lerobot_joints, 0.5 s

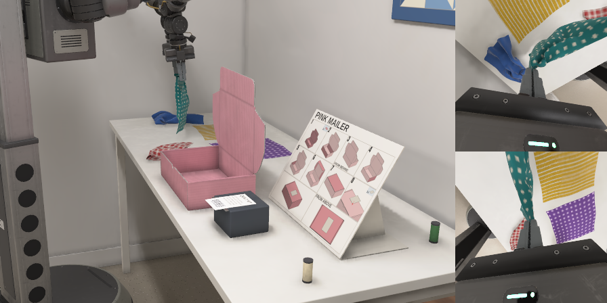R joints 100 7 -113 89 -69 4 112, 559 -72 1038, 12 -2 -99, 86 -49 12, 2. L joints 102 0 -128 64 -57 23 -96, 649 86 1038, 8 -3 -100, -96 -26 -7, 2. Torso joints 856. Base. Camera -785 -1880 1412, 63 72 -29, 75 -66 1
{"right_j1.pos": 100.3, "right_j2.pos": 6.5, "right_j3.pos": -112.6, "right_j4.pos": 89.0, "right_j5.pos": -68.9, "right_j6.pos": 3.5, "right_j7.pos": 112.1, "right_grip.pos": 1, "left_j1.pos": 102.4, "left_j2.pos": 0.0, "left_j3.pos": -127.8, "left_j4.pos": 63.9, "left_j5.pos": -56.5, "left_j6.pos": 23.2, "left_j7.pos": -96.5, "left_grip.pos": 2, "t1.pos": 856.1, "forward.pos": 0.0, "left.pos": 0.0, "turn_left.pos": 0.0}

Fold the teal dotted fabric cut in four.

{"right_j1.pos": 100.2, "right_j2.pos": 6.0, "right_j3.pos": -113.8, "right_j4.pos": 86.8, "right_j5.pos": -68.2, "right_j6.pos": 2.7, "right_j7.pos": 108.6, "right_grip.pos": 0, "left_j1.pos": 101.8, "left_j2.pos": 0.1, "left_j3.pos": -128.3, "left_j4.pos": 62.7, "left_j5.pos": -55.1, "left_j6.pos": 22.2, "left_j7.pos": -118.5, "left_grip.pos": 0, "t1.pos": 855.9, "forward.pos": -0.1, "left.pos": 0.0, "turn_left.pos": 0.0}
